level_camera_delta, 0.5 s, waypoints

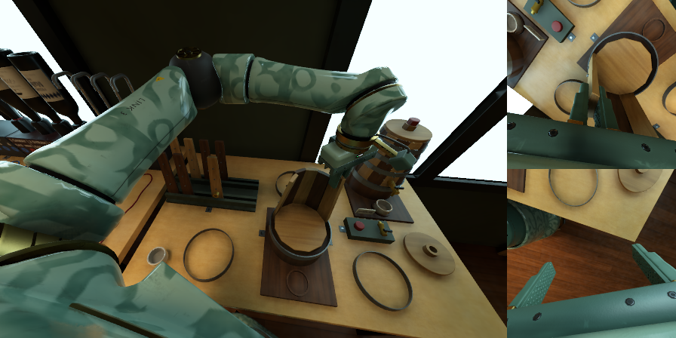R 458 305 6, 1 100 1, 91 -1 42, 110. L 207 320 275, 10 99 3, -91 11 -39, 10. Base. Head 29 45. Camera 594, 0 71 70, 100 0 0

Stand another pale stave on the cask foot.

R500500500 L498519500500500500490 B500500500
